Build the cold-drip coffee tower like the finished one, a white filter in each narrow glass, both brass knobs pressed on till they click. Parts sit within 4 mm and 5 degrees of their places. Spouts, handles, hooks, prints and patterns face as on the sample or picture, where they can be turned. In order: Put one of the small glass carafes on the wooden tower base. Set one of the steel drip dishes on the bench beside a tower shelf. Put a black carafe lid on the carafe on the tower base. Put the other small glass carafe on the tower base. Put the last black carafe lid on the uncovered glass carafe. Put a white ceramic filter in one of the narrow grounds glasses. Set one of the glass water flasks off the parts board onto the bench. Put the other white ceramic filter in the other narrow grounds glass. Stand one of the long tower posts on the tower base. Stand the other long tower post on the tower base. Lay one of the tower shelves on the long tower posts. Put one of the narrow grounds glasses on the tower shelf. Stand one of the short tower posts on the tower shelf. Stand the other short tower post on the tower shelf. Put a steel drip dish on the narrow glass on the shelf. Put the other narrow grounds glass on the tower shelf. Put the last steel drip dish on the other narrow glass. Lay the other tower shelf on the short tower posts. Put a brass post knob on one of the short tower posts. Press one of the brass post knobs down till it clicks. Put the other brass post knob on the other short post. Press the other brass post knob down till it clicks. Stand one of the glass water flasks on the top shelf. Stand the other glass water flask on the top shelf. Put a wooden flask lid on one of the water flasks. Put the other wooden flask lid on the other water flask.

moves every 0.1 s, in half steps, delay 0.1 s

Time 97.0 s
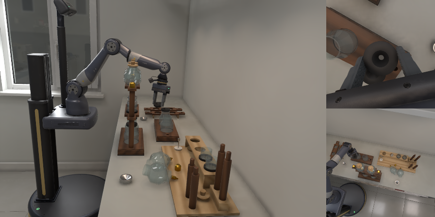C516 R497602626487598485421499561056e425519641

R559508427485474507500
R547508442485480506500
R532506462488488504500
R518502479493492502500
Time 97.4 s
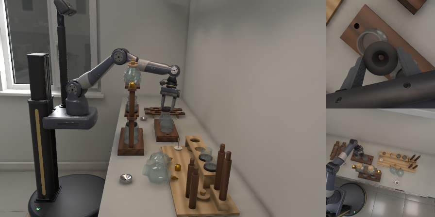C516 R510604611485595473411499545056e437533637

hold
R501498498
hold
hold
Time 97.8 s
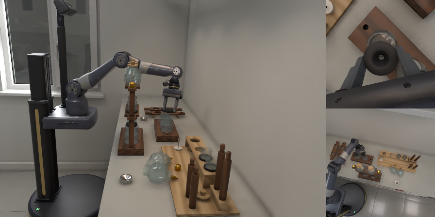C516 R513604608486594469409500542056e439536636

hold
hold
R497498503
hold
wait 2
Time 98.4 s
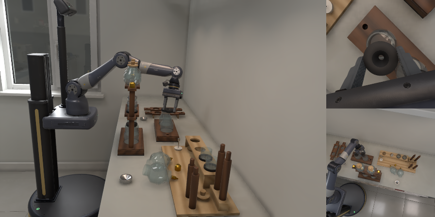C516 R513604608486594469409500542056e439536637

R493500489
R488504479
R485510476500502500500
R488516481
R493516489
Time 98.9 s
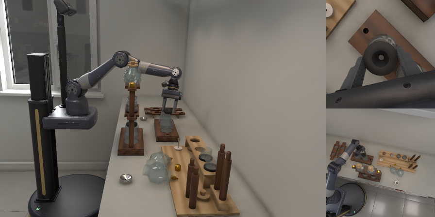C516 R511606605485594469410500543056e438535635

R497514497
R498514499
R498512499
R498510499
